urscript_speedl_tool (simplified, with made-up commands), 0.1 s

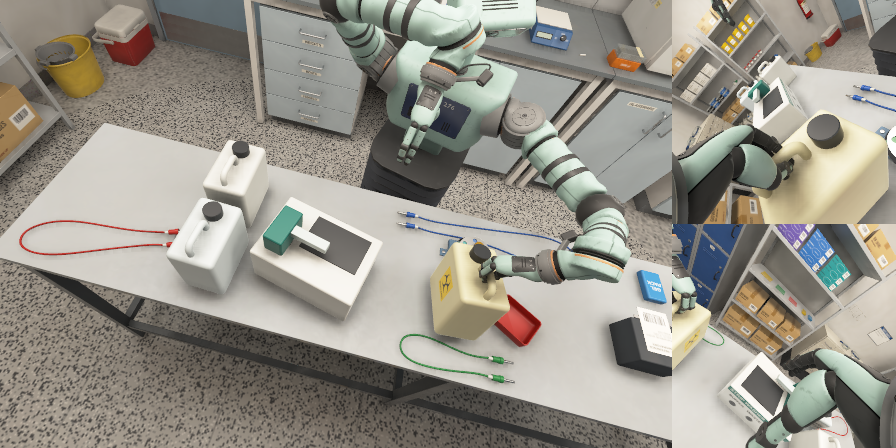R 209 477 496, 0 100 0, -49 0 -87, 81, tips 13 -10 103, 20 89 104, 5 90 105. L 411 650 286, 1 100 0, 97 -1 -22, 0, tips 14 -45 100, 18 -51 104, 4 -42 101. Base. Camera 853, 9 85 52, 99 -11 0

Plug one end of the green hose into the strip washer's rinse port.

right: speedl(in_tool([0.000, 0.000, 0.000, 0.00, 0.00, 0.00]), a=5)
right: rq_move(0)
right: set_thumb([0.000, 0.000, 0.000])
right: set_index([0.000, 0.000, 0.000])
right: set_middle([0.000, 0.000, 0.000])
left: speedl(in_tool([0.040, -0.003, -0.040, 0.00, 0.00, 0.00]), a=5)
left: rq_move(255)
left: set_thumb([0.000, 0.000, 0.000])
left: set_index([0.000, 0.000, 0.000])
left: set_middle([0.000, 0.000, 0.000])
set_base([0.000, 0.000, 0.00])
